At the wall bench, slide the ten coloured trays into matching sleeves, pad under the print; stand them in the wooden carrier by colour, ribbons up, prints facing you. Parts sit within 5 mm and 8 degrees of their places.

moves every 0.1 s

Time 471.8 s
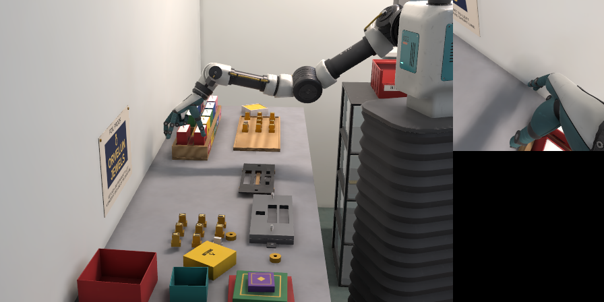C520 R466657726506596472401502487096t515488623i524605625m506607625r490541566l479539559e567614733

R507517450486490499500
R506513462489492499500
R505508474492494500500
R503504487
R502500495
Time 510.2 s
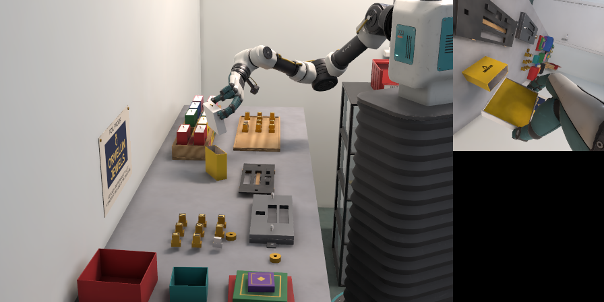C520 R492632718420551469544513411080t515500625i524595626m507595626r490542556l478541551e588619787

B510533512
B507522508
B503509504
hold
hold
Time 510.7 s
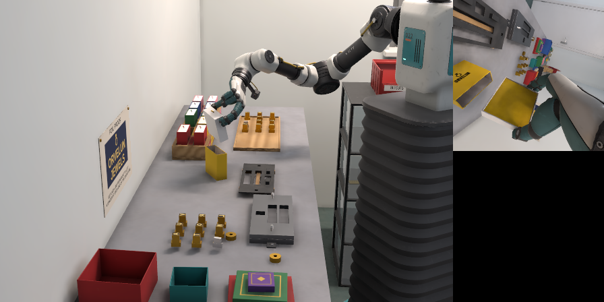C520 R492632704421551466546513412080t515500625i524595626m507595626r490542556l478541551e587619776

hold
hold
hold
hold
hold
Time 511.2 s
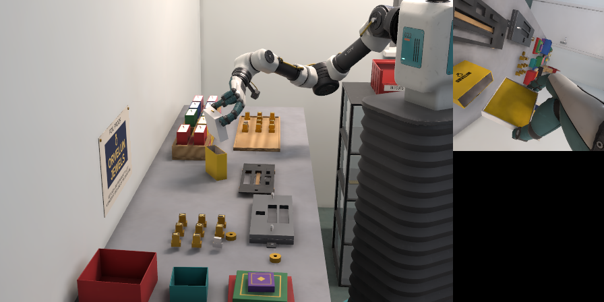C520 R492632704421551466546513412080t515500625i524595626m507595626r490542556l478541551e587620775

hold
hold
hold
R499503499501499500500
R497509499501499499500
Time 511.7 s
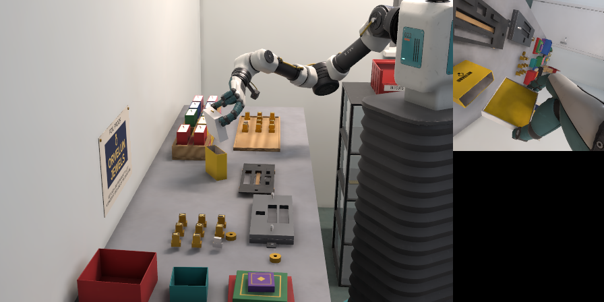C520 R492633705421551466546514412080t515500625i524595626m507595626r490542556l478541551e587620775

R496513499501499498500
R498513499
R499507500501499500500
hold
hold
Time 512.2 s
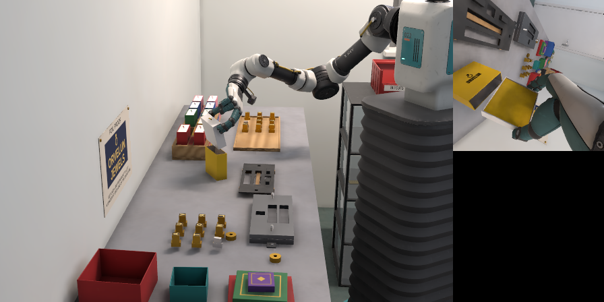C520 R491638705422553466548514413080t515500625i524595626m507595626r490542556l478541551e586622771

hold
R501503498500500499500
R501508498
R501509499
R501507500
R500504498
